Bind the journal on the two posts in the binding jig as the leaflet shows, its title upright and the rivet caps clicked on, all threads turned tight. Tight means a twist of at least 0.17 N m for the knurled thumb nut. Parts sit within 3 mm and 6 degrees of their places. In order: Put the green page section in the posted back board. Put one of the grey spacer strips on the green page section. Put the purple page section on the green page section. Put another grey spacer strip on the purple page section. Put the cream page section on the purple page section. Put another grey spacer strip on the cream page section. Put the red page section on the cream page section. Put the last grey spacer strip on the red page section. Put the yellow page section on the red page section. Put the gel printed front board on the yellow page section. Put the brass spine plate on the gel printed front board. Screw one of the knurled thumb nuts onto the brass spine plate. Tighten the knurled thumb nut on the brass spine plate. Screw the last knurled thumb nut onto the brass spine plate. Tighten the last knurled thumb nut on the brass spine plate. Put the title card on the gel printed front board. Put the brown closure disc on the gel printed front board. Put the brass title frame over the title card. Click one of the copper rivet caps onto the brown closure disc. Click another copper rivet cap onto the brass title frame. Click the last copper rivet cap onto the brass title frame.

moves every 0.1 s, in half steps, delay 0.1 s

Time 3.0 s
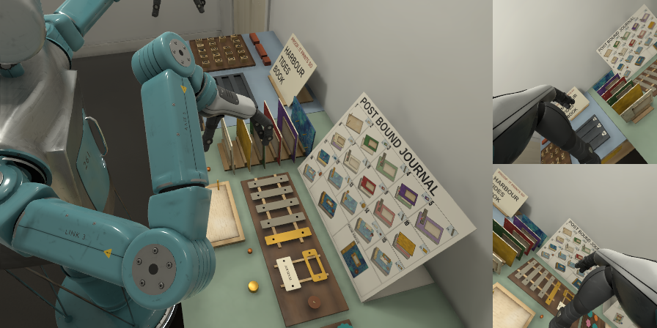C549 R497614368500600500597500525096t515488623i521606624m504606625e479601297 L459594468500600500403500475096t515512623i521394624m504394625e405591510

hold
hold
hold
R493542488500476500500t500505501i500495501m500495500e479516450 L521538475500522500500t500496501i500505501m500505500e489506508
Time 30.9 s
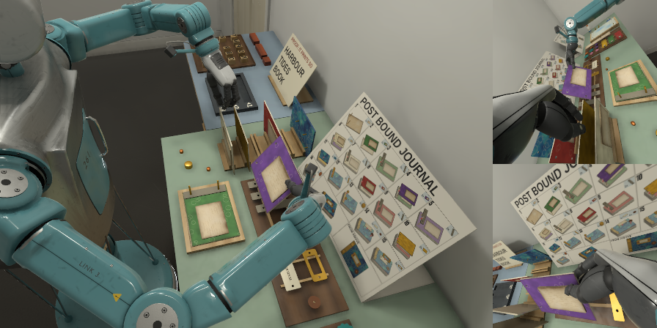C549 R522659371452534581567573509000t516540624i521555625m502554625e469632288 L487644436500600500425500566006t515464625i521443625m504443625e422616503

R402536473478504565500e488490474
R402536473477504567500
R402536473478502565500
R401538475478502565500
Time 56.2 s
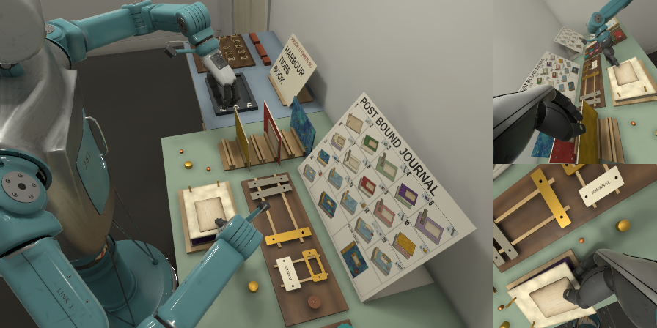C549 R487683359455543578523590463015t515532624i521563625m504561626e454642276 L487644436500600500425500566006t515464625i521443625m504443625e422616503

R517500470t500500501
R515500474
R509502482
hold
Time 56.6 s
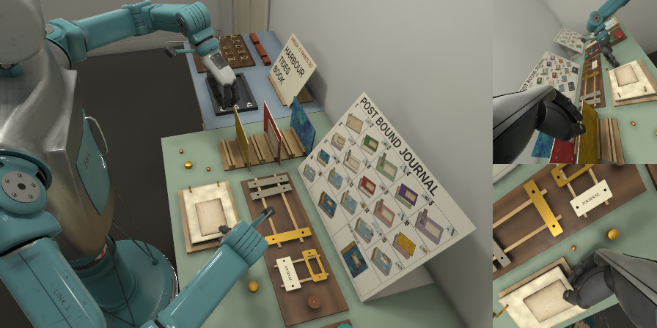C549 R490683354456544578524590463015t515532625i521562626m504562625e453641274 L487644436500600500425500566006t515464625i521443625m504443625e422616503

hold
hold
R512450494504498491500t500495499i500505499m500504500
R522410491512494479500t500491499i500509499m500509500
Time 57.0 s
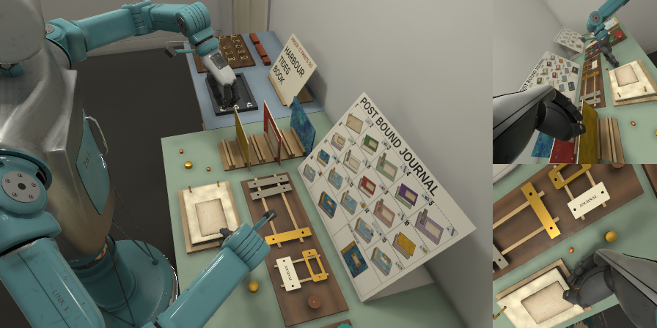C549 R490682353455543578524590464015t515532625i521562626m504562625e453639273 L487644436500600500425500566006t515464625i521443625m504443625e422616503

R529424505524490458500t500492500i500508500m500508500
R528464525536486444500
R529486536541482438500
R530490539540482435500t500499500e468512484
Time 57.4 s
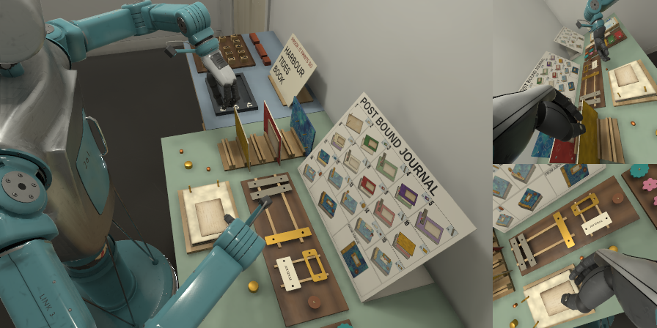C549 R496669356462541583554583484031t515524624i521570626m504570625e448637268 L487644436500600500425500566006t515464625i521443625m504443625e422616503

R530494539538480434500
R530496539537476436500
R532500540533468436500
R534502541524464436500
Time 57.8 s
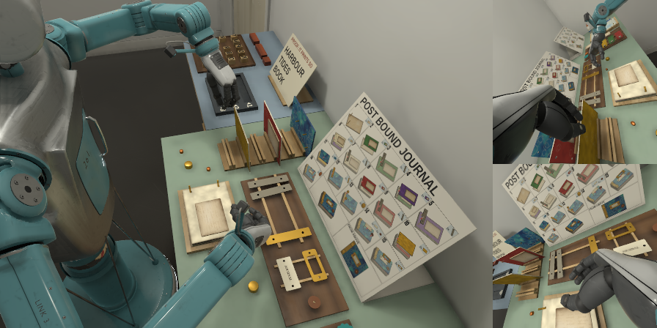C549 R504667365464534587588544520032t515523624i521570626m504570625e445645270 L487644436500600500425500566006t515464625i521443625m504443625e422616503

R532504540514458438500
R529508541504452440500
R526510539495446442500
R524512538487446445500
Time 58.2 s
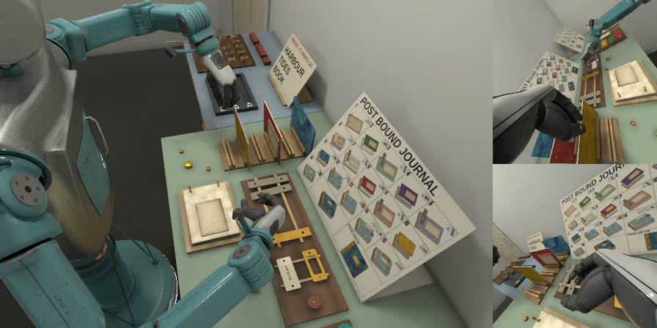C549 R509669372454544577588508548032t515523624i521570626m504570625e452654285 L487644436500600500425500566006t515464625i521443625m504443625e422616503

R523512535483446448500
R521514535480444448500
R519514534479444448500
R518514535479446446500
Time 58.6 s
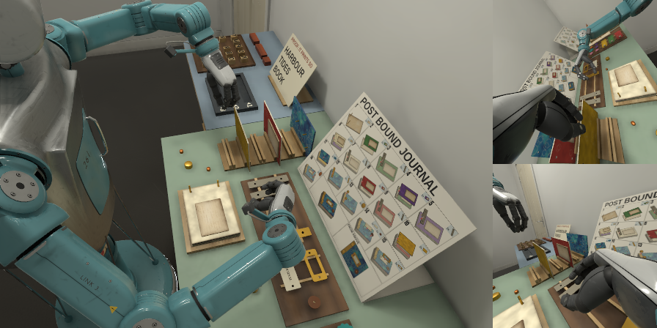C549 R513673379450571550560487579032t515523624i521570626m504570625e465650300 L487644436500600500425500566006t515464625i521443625m504443625e422616503

R517514535479446448500
R517514535479444448500
R517516535479444448500
R514516536480446448500
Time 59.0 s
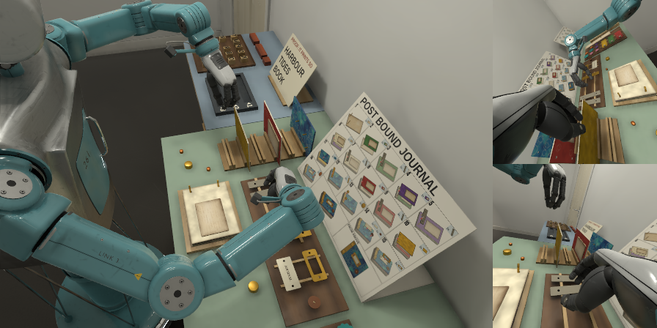C549 R518677385467592521518484597032t515523624i521570626m504570625e474643314 L487644436500600500425500566006t515464625i521443625m504443625e422616503

R513516533480446448500
R512516530481448451500
R508510520489468468500
R503504508495488487500
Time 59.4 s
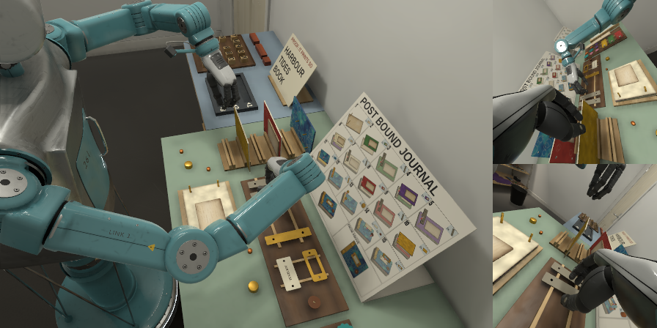C549 R521680391498600501477498597032t515523624i521570626m504570625e477638323 L487644436500600500425500566006t515464625i521443625m504443625e422616503

hold
hold
R503522495494496499500
R503542490487490498500
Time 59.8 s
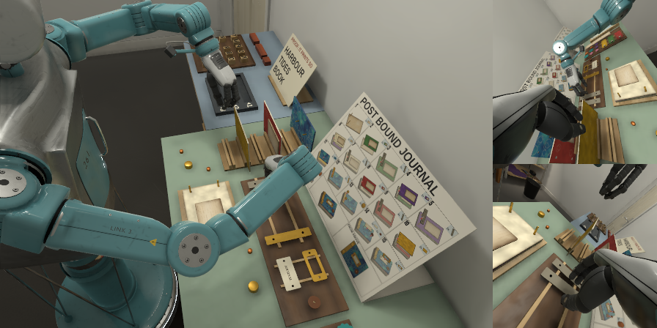C549 R522681391501600500475500597032t515523624i521570626m504570625e477638324 L487644436500600500425500566006t515464625i521443625m504443625e422616503

R501540494489490499500
R502524496
R503510493
R504506487
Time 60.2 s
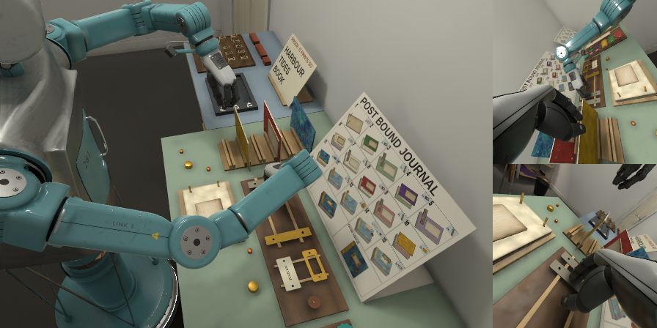C549 R522687390502600494469506595032t515523624i521571626m504570625e477639327 L486644436500600500425500566006t515464625i521443625m504443625e422616503

R505506480
R505504480498500499500
R504500487
R503490495500500500500i499498499
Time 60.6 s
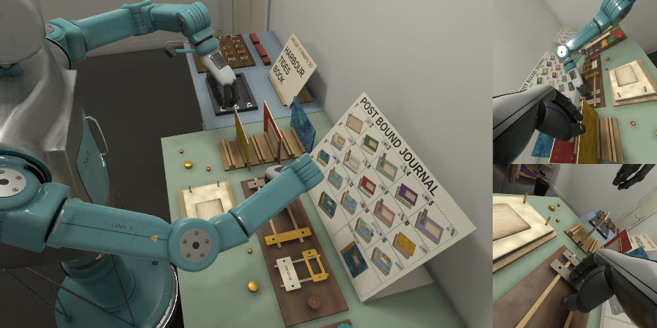C549 R523687387502600494469506595033t515523624i521572626m504570625e477639325 L487644436500600500425500566006t515464625i521443625m504443625e422616503

R498470508505500503500
R495454515512500503500
R496466513510500503500i500501500
hold
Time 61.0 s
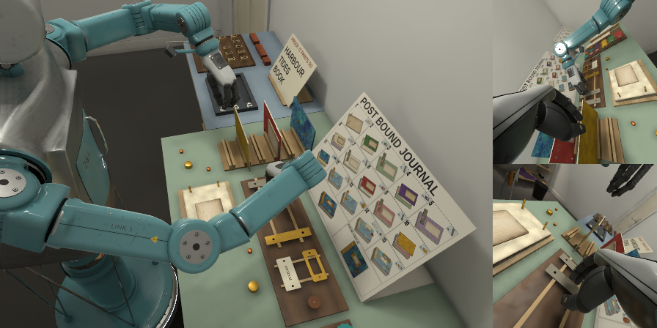C549 R522681389500600499469501595032t515523624i520570625m504570625e478637324 L487644436500600500425500566006t515464625i521443625m504443625e422616503

hold
hold
R496524513e500502509
R492546525502498501500
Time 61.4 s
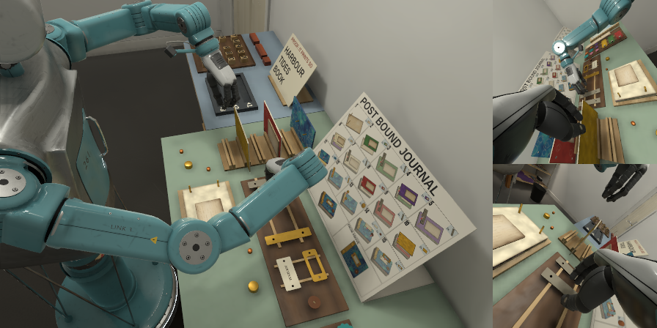C549 R522684391500600500469500595032t515523624i521570625m504570625e478637325 L487644436500600500425500566006t515464625i521443625m504443625e422616503

R493550519
R498538508
R500522500
hold
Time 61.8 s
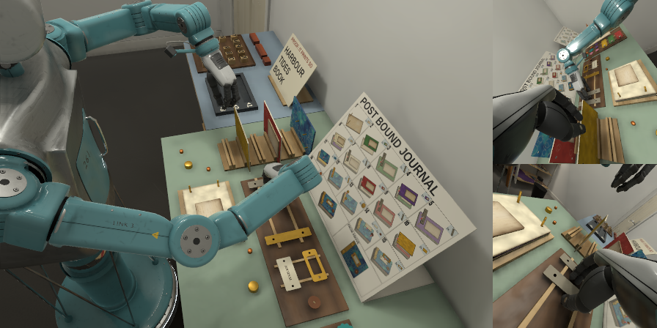C549 R521690392499600501468499595032t515523624i521570625m504570625e477640328 L487644436500600500425500566006t515464625i521443625m504443625e422616503

hold
R500500500t500503500i500499500m500497500
Rt500505500i500496500m500495500
hold
Rt500505500i500496500m500495500
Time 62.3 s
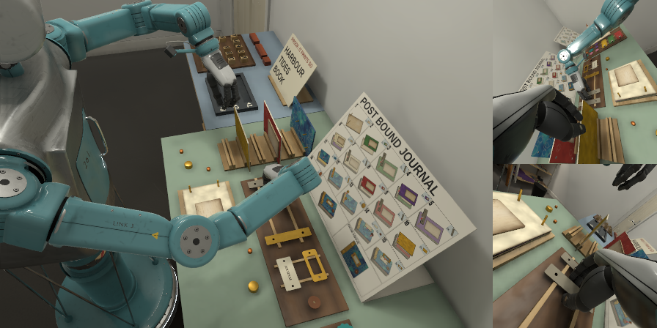C549 R521690392499600501469499595025t515527624i521568625m504566625e477640328 L487644436500600500425500566006t515464625i521443625m504443625e422616503

Rt500504500i500496500m500495500
Rt500504500m500495500
Rt500499500i500496500m500501500
Rt500504499i500499500m500499499
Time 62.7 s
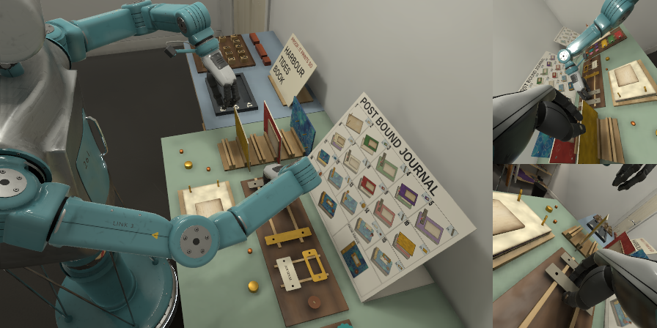C549 R521690392499600501468499595021t515528625i521565625m504564626e477640328 L487644436500600500425500566006t515464625i521443625m504443625e422616503

Rt501508498i500497499m500498499
Rt501513496i500496498m500496498
Rt501511497i500495498
Rt501511497i500494498m500495498
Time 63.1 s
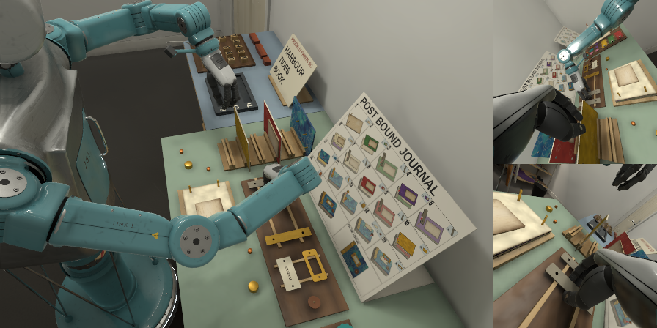C549 R521691392499600501468499595020t516530624i521565625m504564625e477640328 L487644436500600500425500566006t515464625i521443625m504443625e422616503

Rt500510498
hold
hold
R501466494
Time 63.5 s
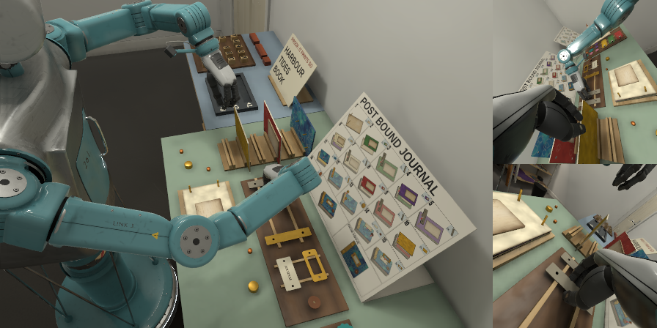C549 R521690392499600501469499595020t515530624i521565625m504564625e477640328 L487644436500600500425500566006t515464625i521443625m504443625e422616503

R498436490
R476426491
R446438496500502500500
R413462505500504500500
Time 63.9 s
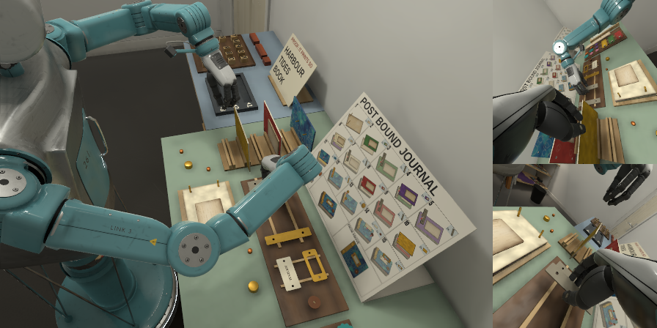C549 R514676391500600500470500595020t515530625i521565625m504564625e477639320 L487644436500600500425500566006t515464625i521443625m504443625e422616503

R390484512499504502500
R379496513499504502500e475532450
R378498515499504502500e476526457
R378500515501506503500
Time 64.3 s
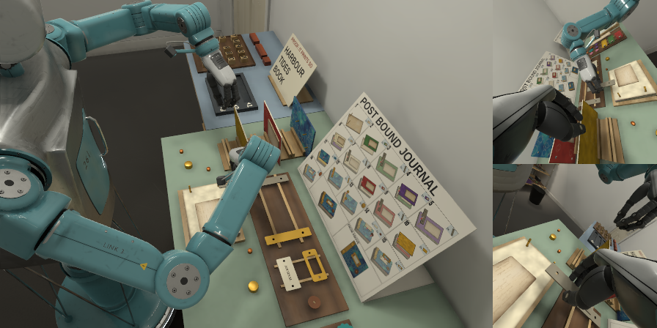C549 R492675393501600500472500596020t515530625i521565625m504564625e472645309 L487644436500600500425500566006t515464625i521443625m504443625e422616503

R384500515
R413510509501502503500
R451520505
R479516503
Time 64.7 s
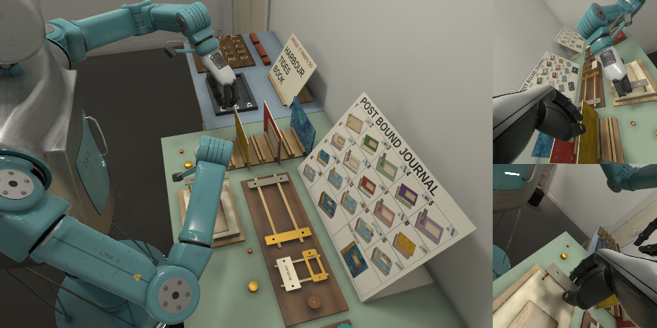C549 R474677395500600500475500597020t515530625i521565625m504564625e468650306 L487644436500600500425500566006t515464625i521443625m504443625e422616503

hold
R500502500500500500500
hold
R500502500
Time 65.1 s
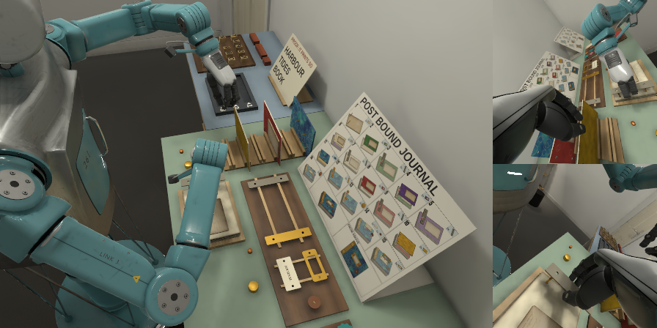C549 R473677395500600500475500597020t515530625i521565625m504564625e467651306 L487644436500600500425500566006t515464625i521443625m504443625e422616503

R500508500501496498500
R500516500499492497500
R501514498499494497500
hold
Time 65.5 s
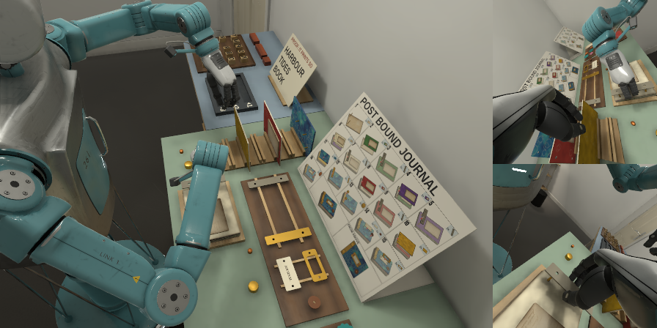C549 R473680395501600500471500596020t515530625i521565625m504564625e467651306 L487644436500600500425500566006t515464625i521443625m504443625e422616503

hold
hold
R500500500499498502500
R499502502497496501500
R499506502
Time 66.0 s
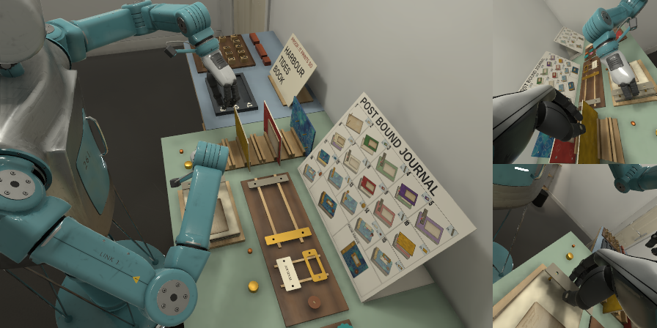C549 R473680395501600500470500596020t515530625i521565625m504564625e467651307 L487644436500600500425500566006t515464625i521443625m504443625e422616503

R500508500
R500506500
hold
hold
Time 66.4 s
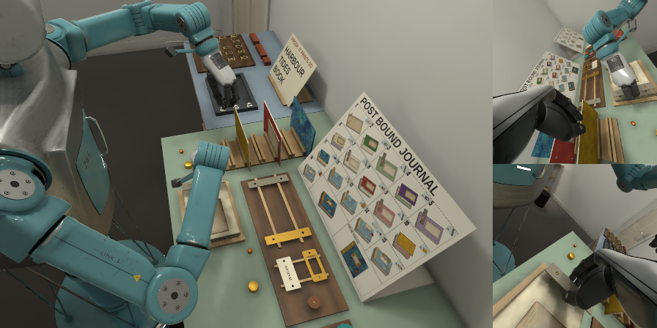C549 R473681395501600499470501595020t515530625i521565625m504564625e467651307 L487644436500600500425500566006t515464625i521443625m504443625e422616503

hold
R501504498502500501500
R501508498
R500518500
R502524501t500508498i500495499m500497499
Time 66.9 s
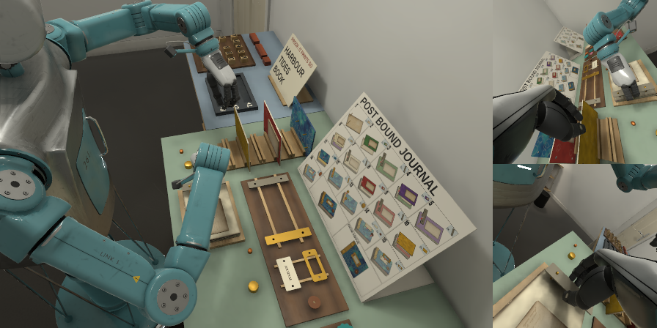C549 R473683395500600500470500595020t515530625i521565625m504564625e466652306 L487644436500600500425500566006t515464625i521443625m504443625e422616503

R500518500t500503500i500498500m500499500
Rt500499500i500501500m500501500
Rt500499500i500501500m500501500
Rt500498500i500502500m500502500
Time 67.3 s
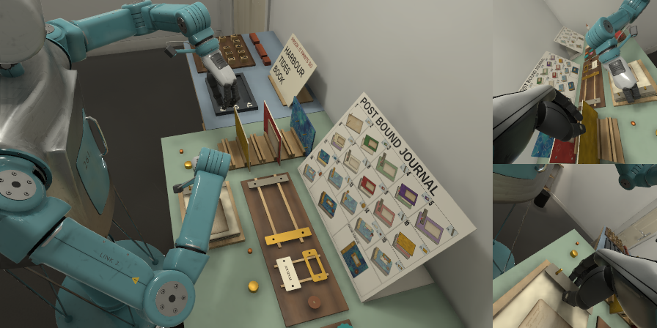C549 R473685395500600500470500595022t515528625i521566625m504565625e465653306 L487644436500600500425500566006t515464625i521443625m504443625e422616503

Rt500498500i500503500m500503500
Rt500497500i500503500m500503500
Rt500496500
Ri500499500
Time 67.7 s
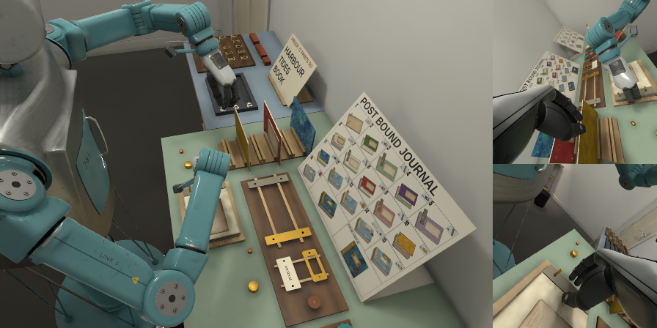C549 R473685395500600500470500595027t515526625i521569625m504568625e465653306 L487644436500600500425500566006t515464625i521443625m504443625e422616503

Rt500499500
hold
hold
R510460489503504504500t500505500i500497501m500496500
R520426481505508509500t500506499i500499500m500498500
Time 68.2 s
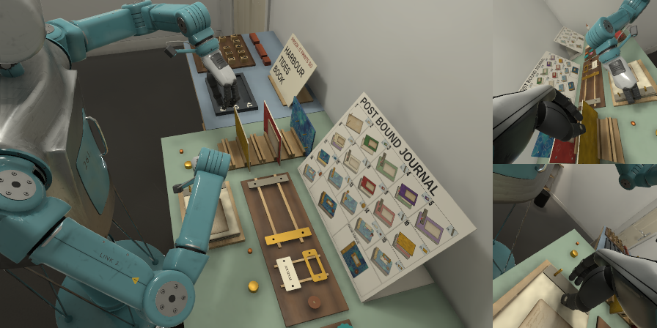C549 R473685395500600500470500595028t515524625i521567625m504568625e466652305 L487644436500600500425500566006t515464625i521443625m504443625e422616503

R539436488511520519500t501510498i500496499m500497499
R556470503518534531500t500502500i500498500m500498500
R571492514525544541500t500502500i500497500
R580498518528550544500t500504499i500496499m500498499
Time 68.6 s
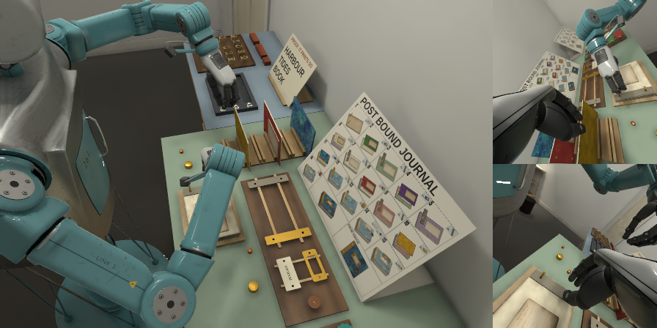C549 R482674394484598511489487599018t516532624i521564625m504565625e466651304 L487644436500600500425500566006t515464625i521443625m504443625e422616503

R584498518529554547500t500498500i500501500m500499500
R584498518530554548500i500502500
R582500519530554548500m500501501
R580502518530554548500
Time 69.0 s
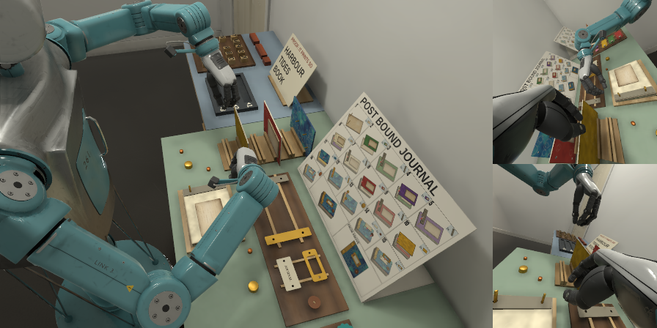C549 R498672399462583541533471590018t515530624i521564625m504564625e463656307 L487644436500600500425500566006t515464625i521443625m504443625e422616503

R580502518530556548500
R577502519530556548500
R576500521529554547500
R576502521528554549500
